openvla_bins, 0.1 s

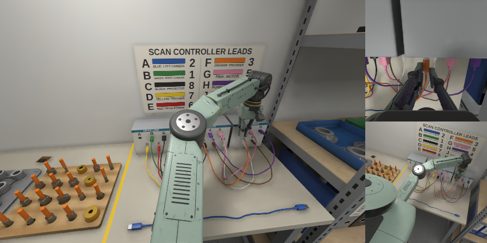R 283 56 667, -1 85 52, 99 -5 10, 14. Base. Camera 489, 0 -87 -49

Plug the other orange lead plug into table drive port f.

128 126 131 128 128 128 0 128 128 128
